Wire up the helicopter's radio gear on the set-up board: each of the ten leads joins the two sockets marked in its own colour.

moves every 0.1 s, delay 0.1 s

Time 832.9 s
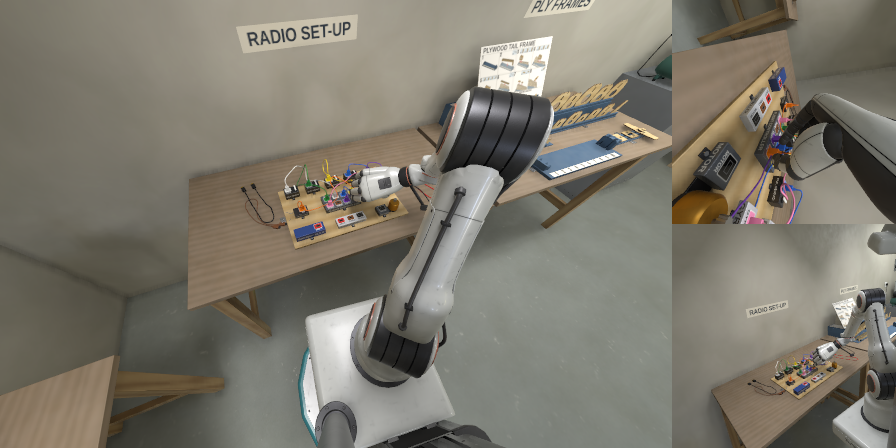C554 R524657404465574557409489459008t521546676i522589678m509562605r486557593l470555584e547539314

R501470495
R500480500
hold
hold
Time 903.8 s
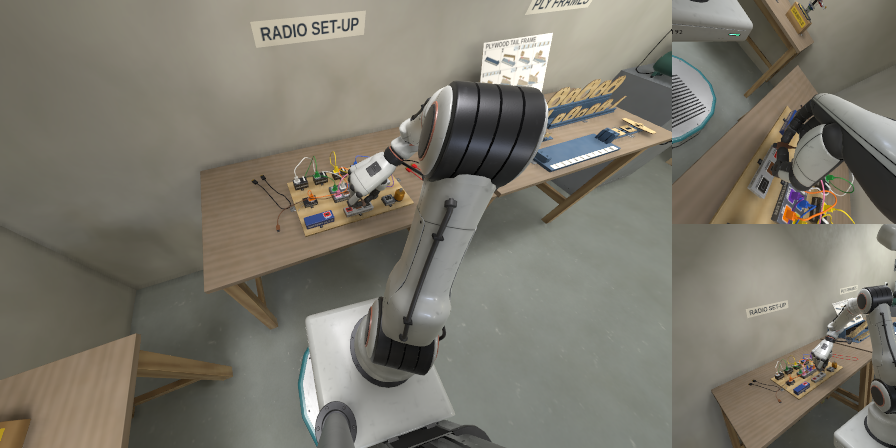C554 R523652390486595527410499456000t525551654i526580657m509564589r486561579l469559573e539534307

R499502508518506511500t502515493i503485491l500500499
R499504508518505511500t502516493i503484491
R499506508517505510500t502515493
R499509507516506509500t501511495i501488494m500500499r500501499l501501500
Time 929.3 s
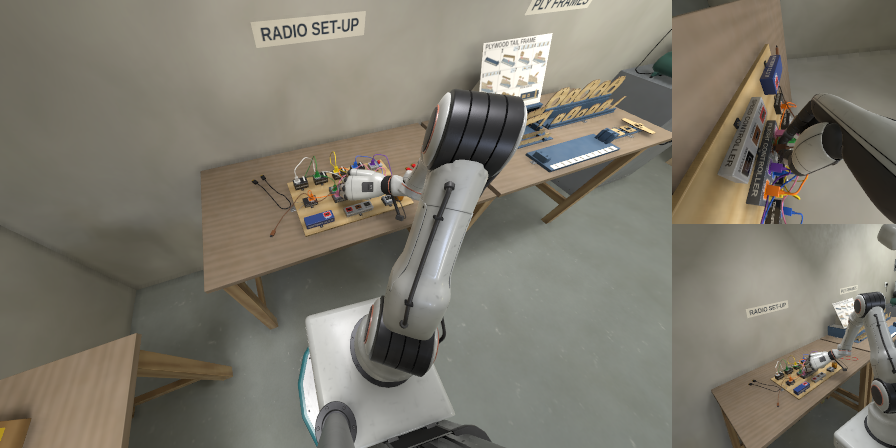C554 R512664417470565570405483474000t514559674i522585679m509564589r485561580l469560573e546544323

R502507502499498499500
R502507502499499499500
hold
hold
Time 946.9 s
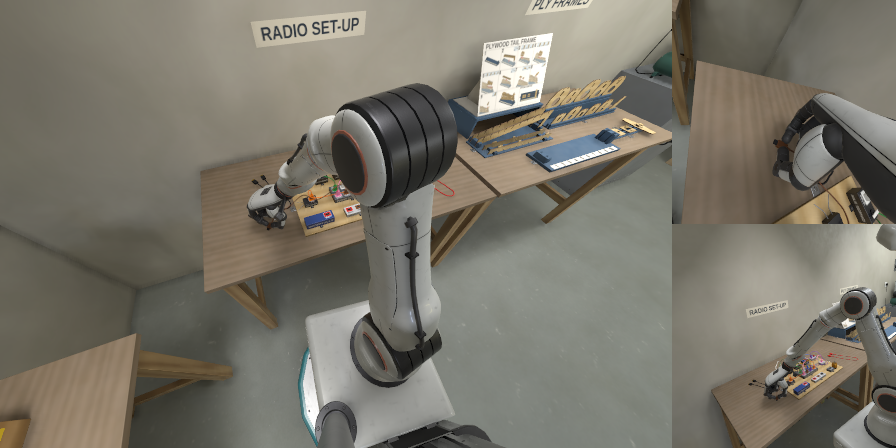C554 R440666373499600497405500530000t524552654i526582656m509563590r486560580l469560572e515534303

hold
hold
R504487502
R508472506500499500500
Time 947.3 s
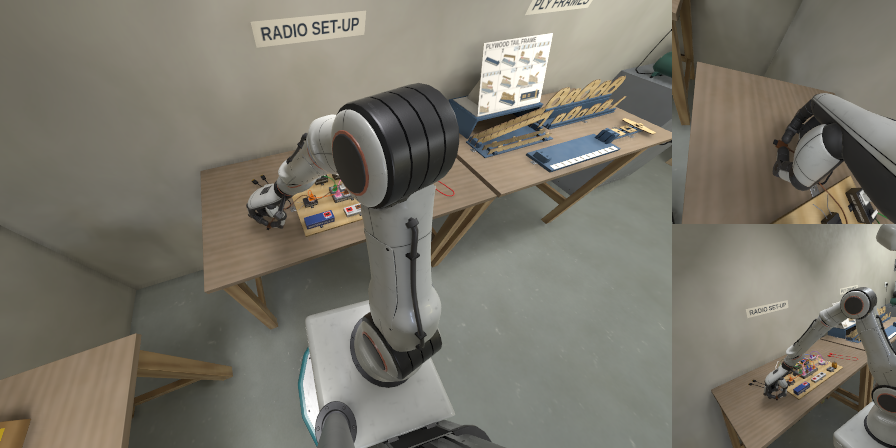C554 R440666373499600496404500530000t524552654i526582656m509564589r485561579l469560572e515534303

R512459511500497500500
R517453515498495500500
R525454518497493500500
R533459520497491499500
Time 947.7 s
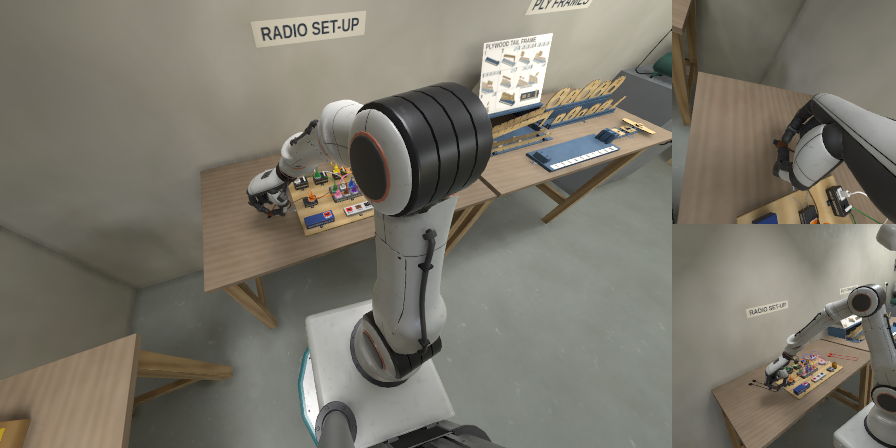C554 R446648378499600495403500524000t524552654i526582656m509564589r485561579l469560572e521532298

R540468522497490499500
R544476523496489499500
R548484523495489499500
R551490522495488499500
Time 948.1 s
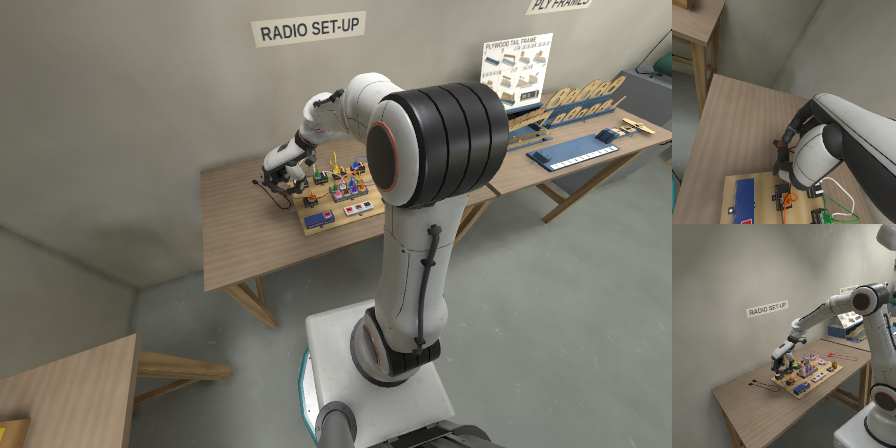C554 R464635387500600492400501508000t524552654i526582656m509564589r485561579l469560572e524533304

R553496518496488500500
R555501514496487499500
R556507508496487499500
R555513502496488499500
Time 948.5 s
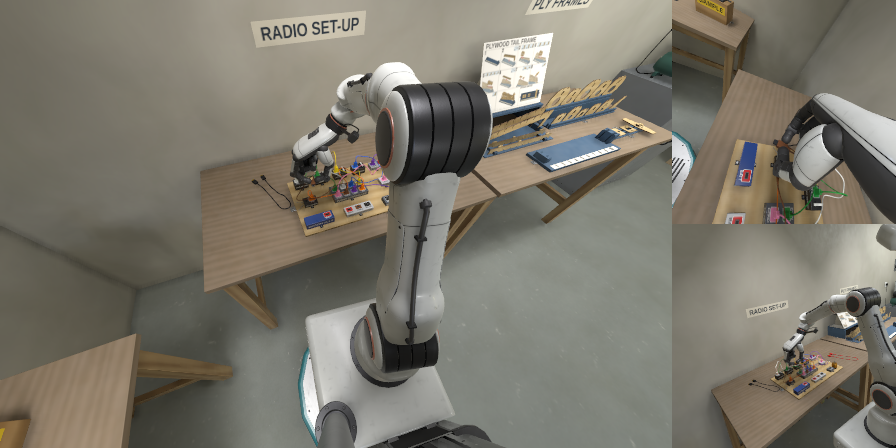C554 R486634395502599487401501490000t524552654i526582656m509564589r485561579l469560572e528538316

R553520496496488499500
R550527493496489499500
R544534492496490499500
R538540491497491499500
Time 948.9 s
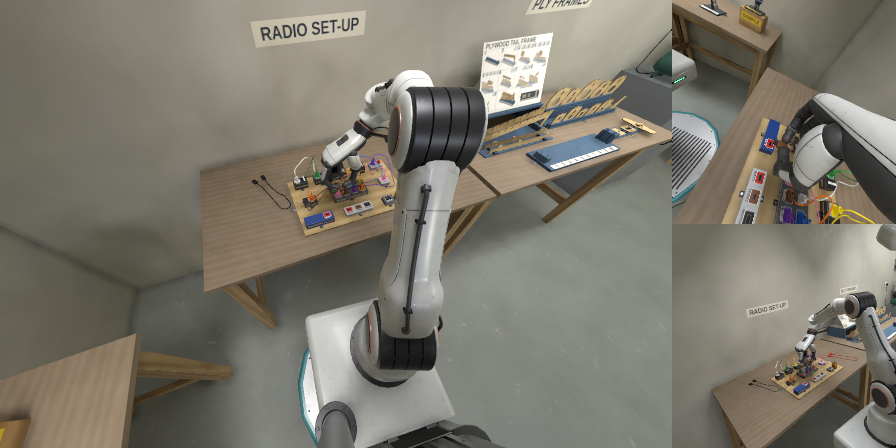C554 R506642394504598483403500475000t524552654i526582656m509564589r485561579l469560572e532542322

R525543492498494499500
R514544492499496498500
R507537494
R504525496
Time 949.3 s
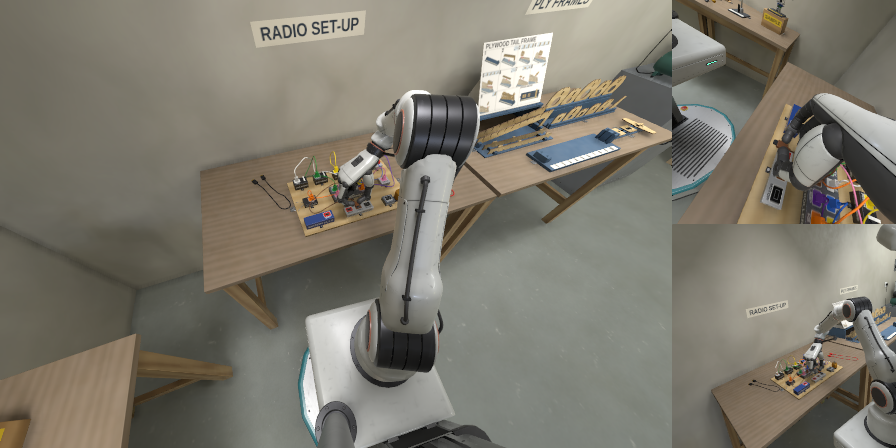C554 R519663390507598479406499466000t524552654i526582656m509564589r485561579l469560572e536549331

R502511498
R500503498
hold
hold
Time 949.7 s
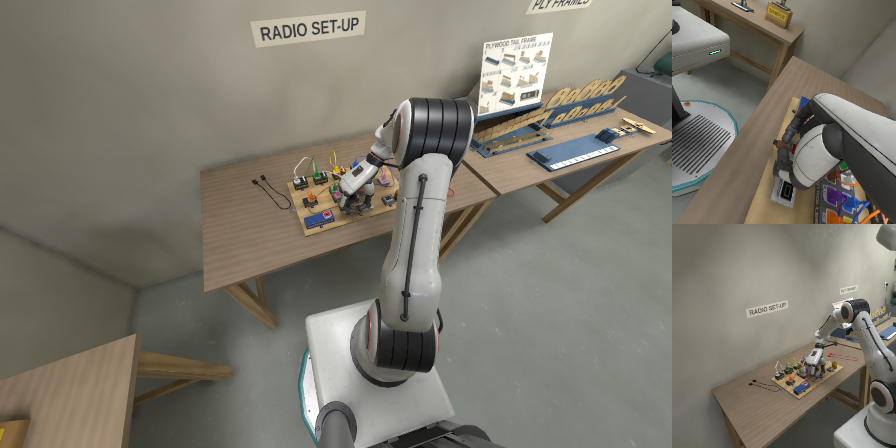C554 R519667389508598480406500466000t524552654i526582656m509564589r485561579l469560572e537550332

hold
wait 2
R499499499
hold
hold
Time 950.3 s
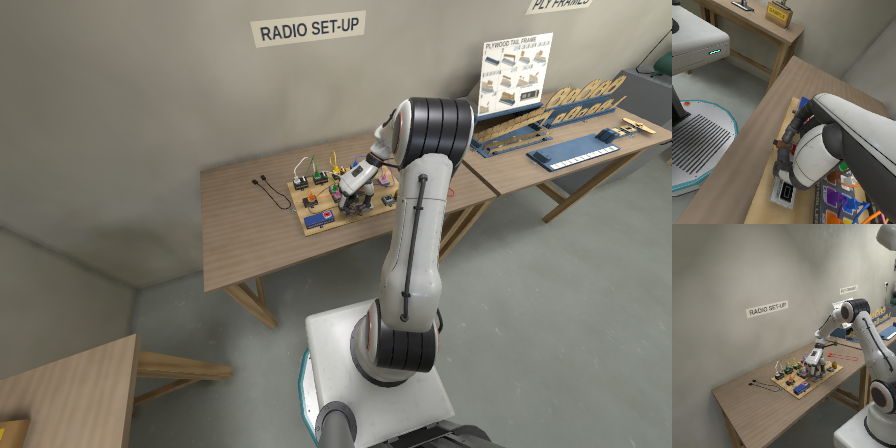C554 R519667389508598480406500465000t524552654i526582656m509564589r485561579l469560572e536549332

hold
R501505498t501506498
R501511496
R500511497t501505498
R500508499i501494497
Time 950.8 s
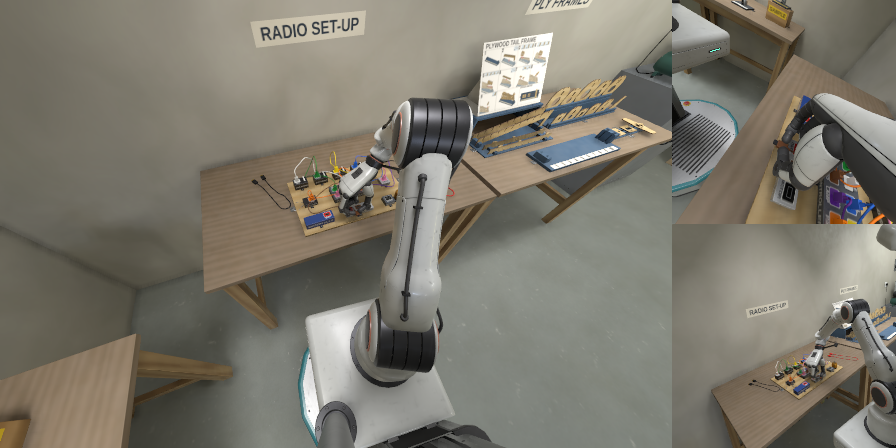C554 R519671389508598480406500466000t524552654i526581656m509564589r485561579l469560572e537550333

R500506500
R500505501
R499504502i501495498
R499504503
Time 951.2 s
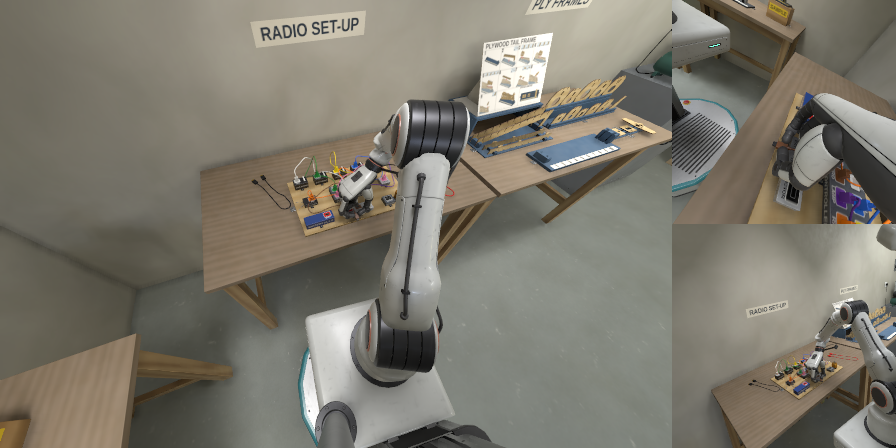C554 R519673389508598480406500465000t525552654i526581655m509564589r485561579l469560572e537552335

R499504502
R499503501
R500504501
R500504500
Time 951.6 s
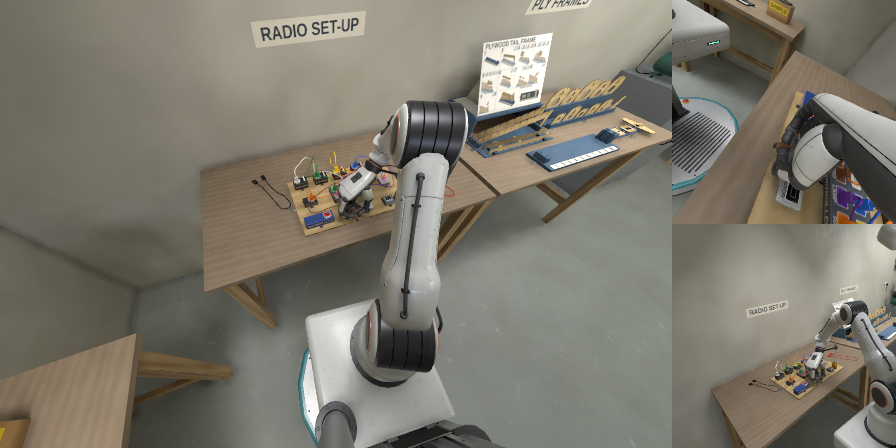C554 R519674389508598480406501465000t526552654i526581656m509564589r485561579l469560572e536552335

hold
hold
R500503500499500501500
R500502500t499503499i500497500m500499503r500499502l501499502
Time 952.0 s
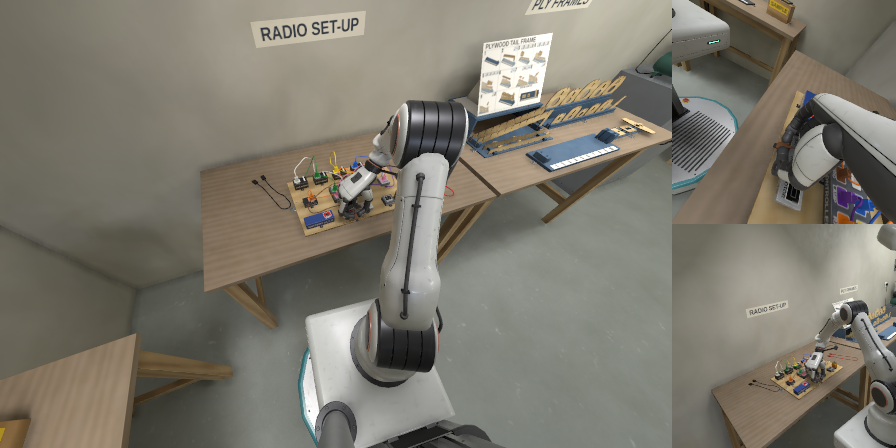C554 R519674389508598481406501465000t526552654i526581655m509564589r485561579l469560572e536552335

Rt499500500i500500501m500497510r500498505l501497507
R500503500t498498501i499502501m500500511r501495510l502495509
R500504500i499502501m500499507r500498511l501498509
R500504500t497498500i499502500m500500503r500499507
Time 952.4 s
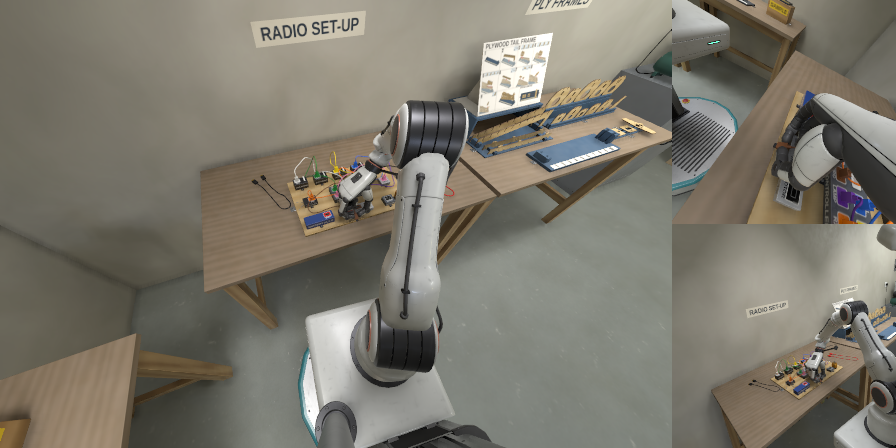C554 R519674389508598481406501465001t526551654i525584657m509563600r486557590l470555581e537552335

R500504500t497497501i500501500m499500503r500500503l500500502
Rm499500503r500500502l500500501
Rm500500503
Rt496496501m500500504
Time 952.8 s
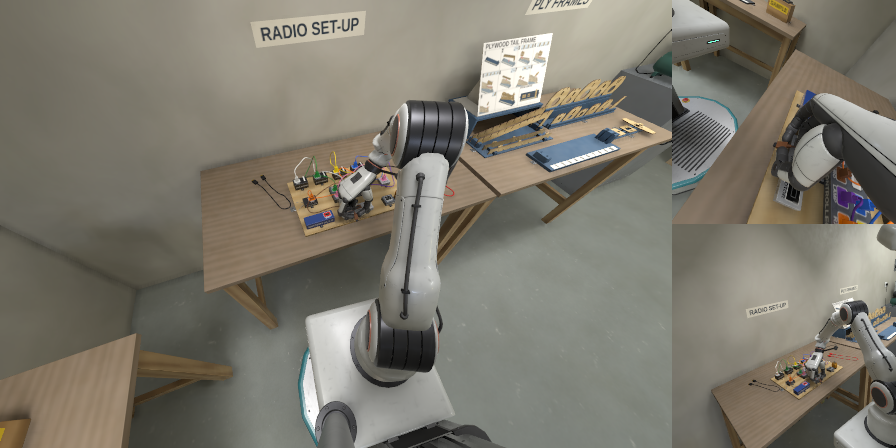C554 R519674389509598481406501466001t526551654i525585657m509562603r486557593l469556584e536552335

Ri500499500
hold
Rt495496502
hold
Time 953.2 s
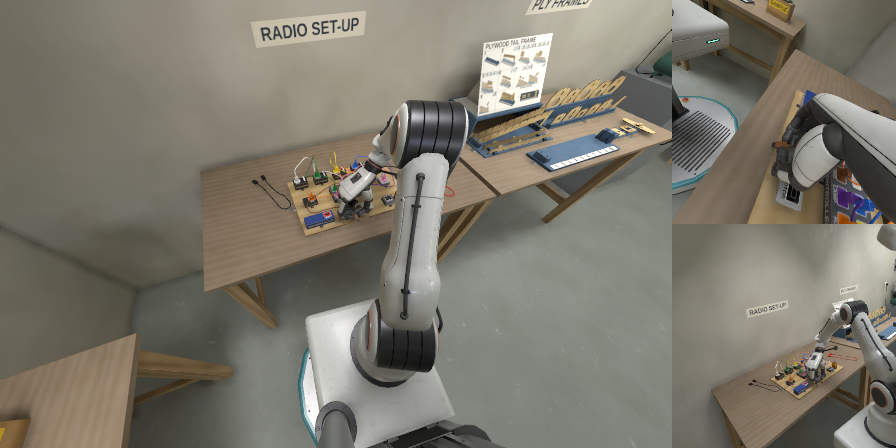C554 R519674389509598481406502466002t526550654i525585657m509562606r486557594l469556584e536552335

R501503499
R501502499t495496502
R501503499t495496502
Rt495496501
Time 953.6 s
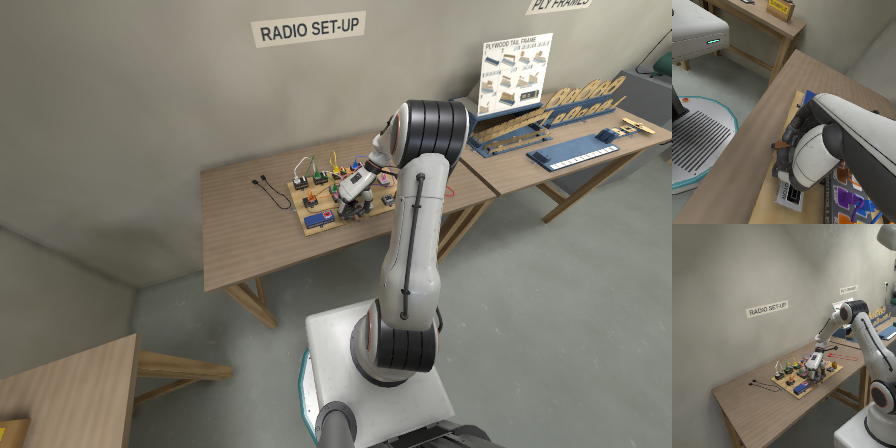C554 R519674389509598481406502466002t525550655i525585657m509562606r486557594l469556584e536551334

hold
hold
hold
hold
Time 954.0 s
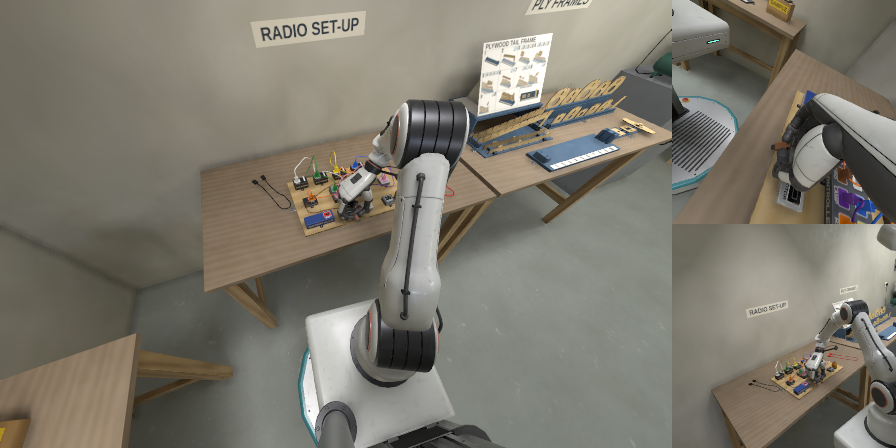C554 R519674389509598481406502466003t524549655i525585657m509562606r486557594l469556584e536551334

R501501500t496494501i500501500
R500499499t496493501
R501499499t496493501
R503500498
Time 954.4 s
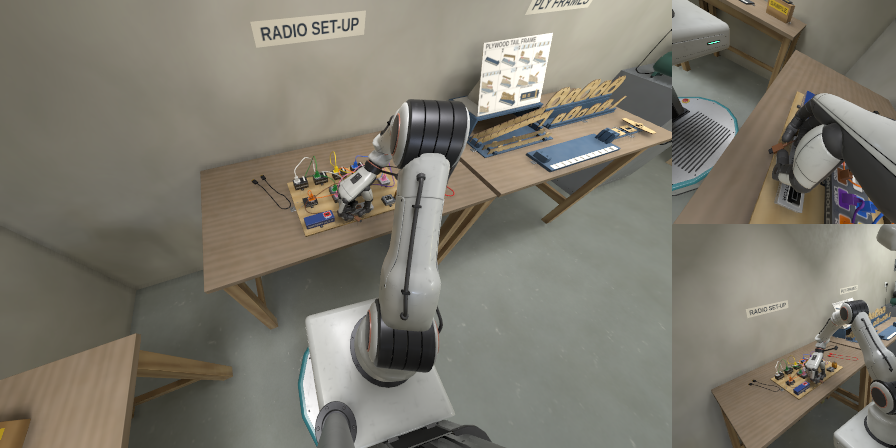C554 R519674388508598481406501466008t523545655i526586657m509562606r486557594l469556584e536551334

R503501498
R503502498t499499500
R502502499
R501502499t501500500
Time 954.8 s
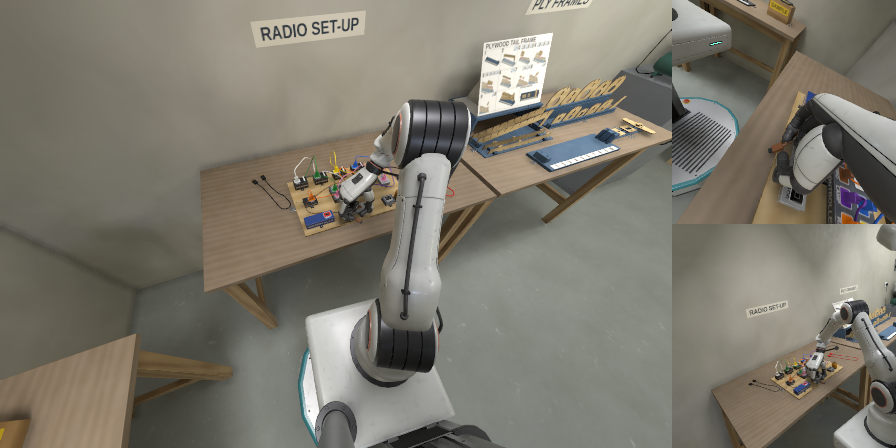C554 R520675388508598480406501466009t522544655i526586657m509562606r486557594l469556584e537551334

Rt501501500
R500501499t501502500
Rt501502500
R500500499499500500500t501502500
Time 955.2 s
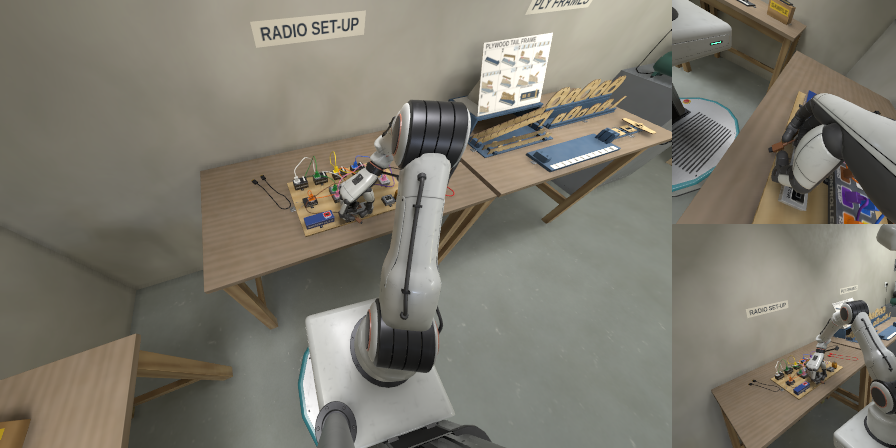C554 R520675388508598480406500466008t523545655i526586657m509562606r486557594l469556584e537551334

Rt501502500
Rt500502500
R499499499t500503500i500497500
R498499500t500505500i500494500
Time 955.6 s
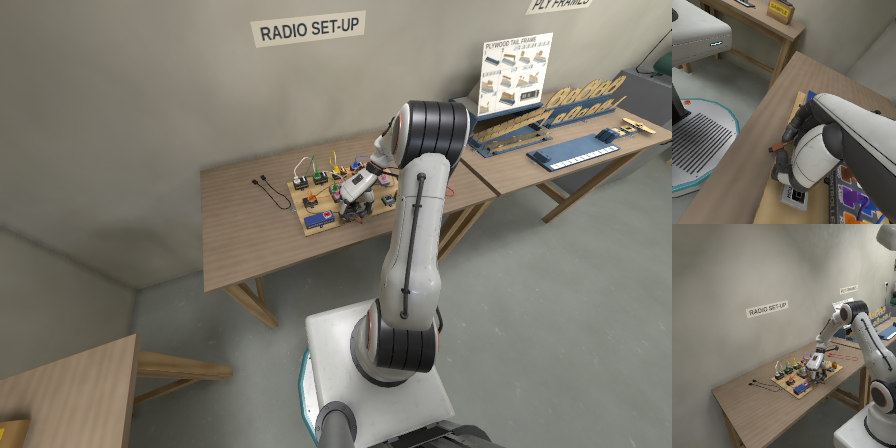C554 R520675388508598479406500466005t524547655i526585657m509562606r486557594l469556584e537552335

R497500500t500505499
Rt500504499i501494499
Rt499504499i501494499
Rt499499499i500499499
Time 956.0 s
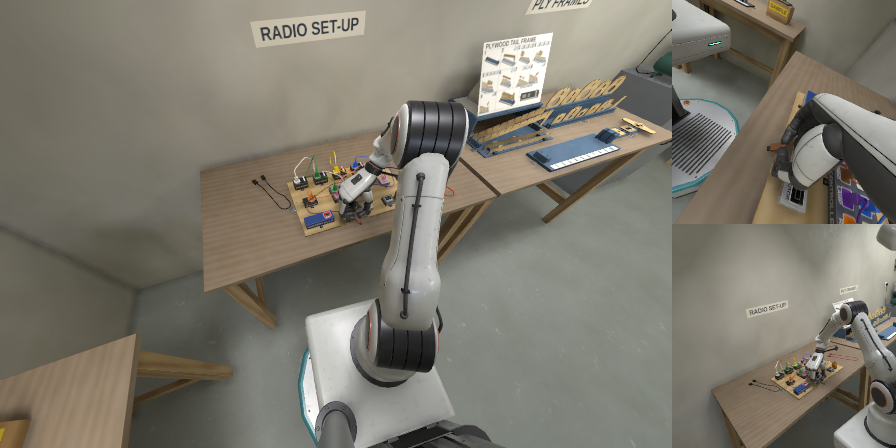C554 R519675388508598479406500466000t525550655i526580657m509562606r486557594l469556584e537552335

Rt499502498i500497498m500500498r500500499l501500499
Rt500504498i501496498m500499495r500500496l501501496
Ri501496498
Ri501496498m500500495r500500496l501501496
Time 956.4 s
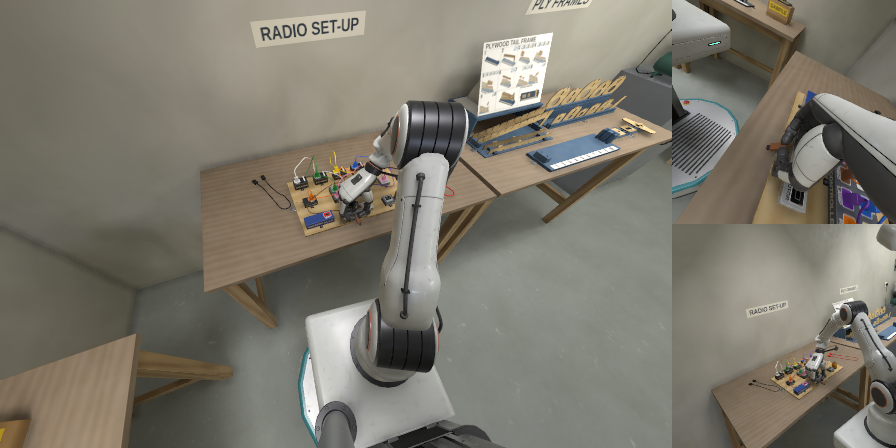C554 R519675388508598479406500466000t526550654i526578657m509561602r486557591l470556582e537552335

Rt499505498i500495498m500500495r500500496l501501497
Rr500500496l501501497
Rm500500496r500501496l500501497
Rm500500496r500501496l500501497
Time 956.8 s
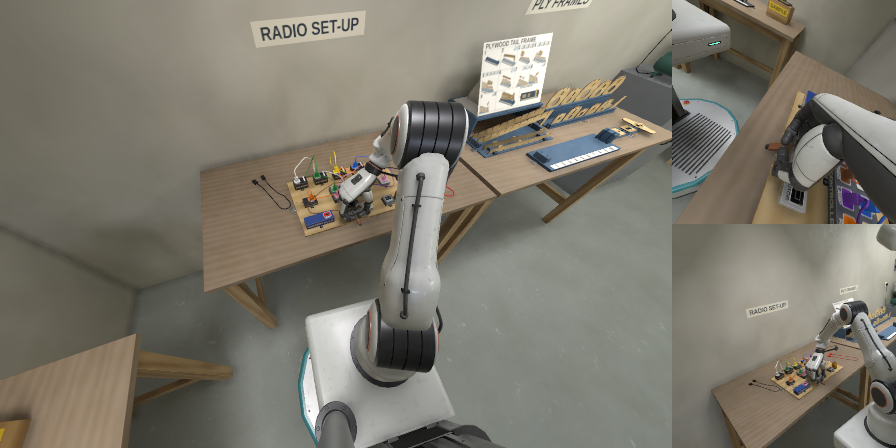C554 R519675388508598479406500466000t525550654i526577657m509561596r486557586l470558577e537552335

hold
Rt499505499m500500496r499501496l500501497
R499499499m500501497r499502498
R499499497m500502499l500500499
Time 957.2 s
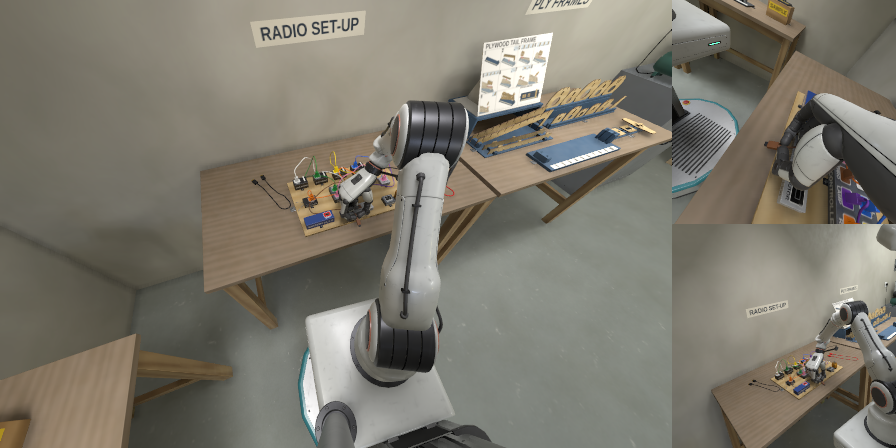C554 R519675388508598479406500466000t526553654i527575656m509562591r486559581l469559573e537552335

R499499494l501499501
R499500493i500497499m500501502r500501501
R499500493i500498499m500500501
R499500495t500501500i500498500m500500502r500500501l500499501
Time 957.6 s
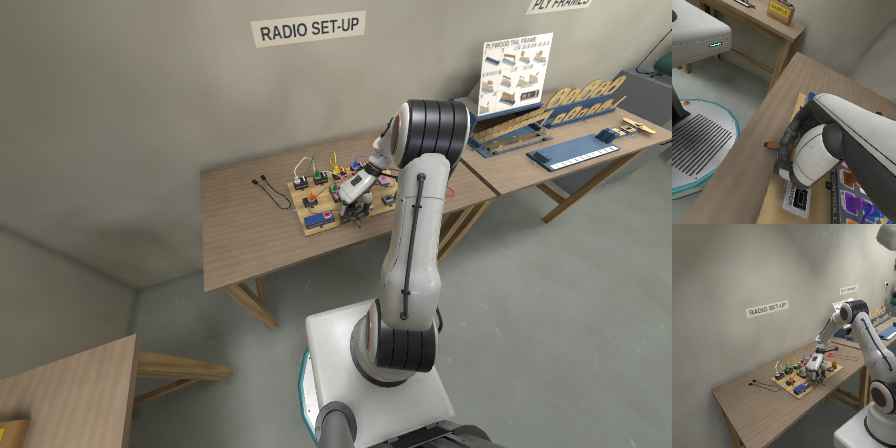C554 R519675386508598479406500466000t525554654i526575656m509563592r486560582l470558574e537551334

Rm500499503r500499502l500499502
Rr500499502l501499502
Rt500502499m500500502r500499502l501500502
Rm500500502
Rt500500499i500501499m500500503r500500502l501500502
